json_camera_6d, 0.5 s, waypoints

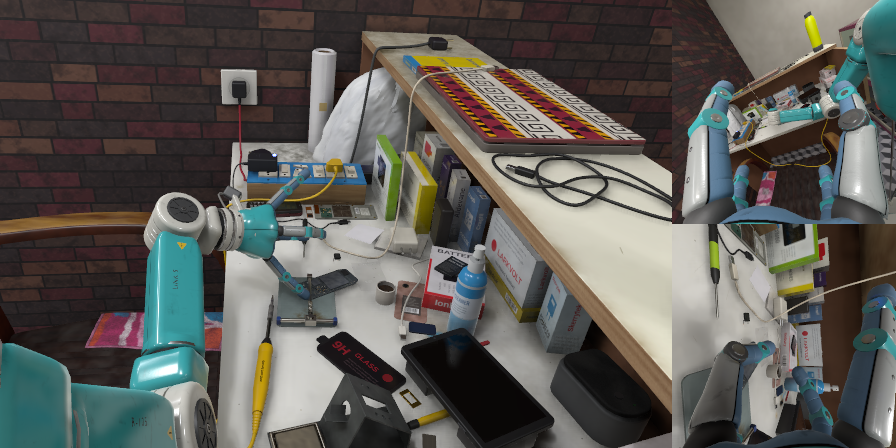R -40 18 837, 82 7 57, 57 -8 -82, 31, tips 0 -22 124, 96 0 109, 0 22 123, -92 0 112. L -579 -58 419, 97 0 26, 25 22 -94, 126, tips 0 73 123, 73 0 123, 0 -73 123, -73 0 123. Camera 528, 7 -86 -51
{"right": {"position": [-0.040, 0.018, 0.837], "rotation": [0.012, -0.995, 0.101, 0.574, -0.075, -0.815], "gripper": 0.031, "thumb": [0.000, -0.022, 0.124], "index": [0.096, 0.000, 0.109], "middle": [0.000, 0.022, 0.123], "ring": [-0.092, 0.000, 0.112]}, "left": {"position": [-0.579, -0.058, 0.419], "rotation": [0.058, -0.976, -0.211, 0.253, 0.219, -0.942], "gripper": 0.126, "thumb": [0.000, 0.073, 0.123], "index": [0.073, 0.000, 0.123], "middle": [0.000, -0.073, 0.123], "ring": [-0.073, 0.000, 0.123]}}

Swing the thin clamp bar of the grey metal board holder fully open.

{"right": {"position": [-0.042, 0.027, 0.851], "rotation": [0.034, -0.997, 0.068, 0.587, -0.035, -0.809], "gripper": 0.030, "thumb": [0.000, -0.022, 0.124], "index": [0.097, 0.000, 0.109], "middle": [0.000, 0.023, 0.124], "ring": [-0.120, 0.000, 0.071]}, "left": {"position": [-0.578, -0.059, 0.421], "rotation": [0.059, -0.976, -0.209, 0.254, 0.218, -0.943], "gripper": 0.126, "thumb": [0.000, 0.073, 0.123], "index": [0.073, 0.000, 0.123], "middle": [0.000, -0.073, 0.123], "ring": [-0.073, 0.000, 0.123]}}
